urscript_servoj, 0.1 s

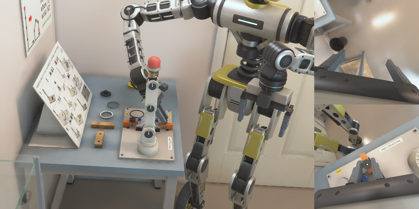R joints 52 67 -96 106 104 -45 93, 289 -210 65, -17 54 -82, 96 30 0, 23. L joints 90 38 -76 77 -93 104 -142, 528 235 353, 0 0 -100, 0 100 0, 110. Torso joints 456. Base. Camera 1469 452 936, -74 -44 -51, -55 83 8
servoj([0.9142, 1.1646, -1.6801, 1.8445, 1.8118, -0.7875, 1.6306]) # right
rq_move(201) # right
servoj([1.5703, 0.6694, -1.3223, 1.3399, -1.6290, 1.8121, -2.4782]) # left
rq_move(0) # left
set_torso([0.456])
set_base([0.000, 0.000, 0.0000])

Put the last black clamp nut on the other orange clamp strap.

servoj([0.9118, 1.1658, -1.6803, 1.8429, 1.8130, -0.7862, 1.6265]) # right
rq_move(166) # right
set_base([0.000, 0.000, 0.0003])
